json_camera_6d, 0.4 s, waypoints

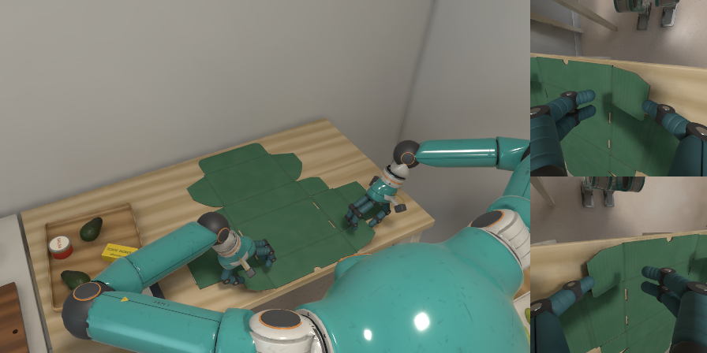R 264 131 1316, -41 80 44, -78 -5 -62, 62, tips 0 -41 138, 12 38 139, -12 38 139. L -27 234 1198, 36 53 77, -80 60 -4, 61, tips 0 40 137, 12 -38 138, -12 -38 138. Base. Camera 1028, 3 -74 -67
{"right": {"position": [0.264, 0.131, 1.316], "rotation": [0.473, 0.598, -0.647, -0.782, -0.052, -0.621], "gripper": 0.062, "thumb": [0.000, -0.041, 0.138], "index": [0.012, 0.038, 0.139], "middle": [-0.012, 0.038, 0.139]}, "left": {"position": [-0.027, 0.234, 1.198], "rotation": [0.482, 0.600, -0.638, -0.798, 0.601, -0.038], "gripper": 0.061, "thumb": [0.000, 0.040, 0.137], "index": [0.012, -0.038, 0.138], "middle": [-0.012, -0.038, 0.138]}, "base": [0.000, 0.000, 0.000]}

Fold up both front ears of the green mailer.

{"right": {"position": [0.262, 0.116, 1.300], "rotation": [0.478, 0.595, -0.647, -0.767, -0.077, -0.637], "gripper": 0.043, "thumb": [0.000, -0.023, 0.134], "index": [0.012, 0.038, 0.139], "middle": [-0.012, 0.038, 0.139]}, "left": {"position": [-0.023, 0.217, 1.183], "rotation": [0.483, 0.603, -0.635, -0.789, 0.614, -0.018], "gripper": 0.044, "thumb": [0.000, 0.023, 0.134], "index": [0.012, -0.038, 0.138], "middle": [-0.012, -0.038, 0.138]}, "base": [-0.001, 0.000, 0.000]}
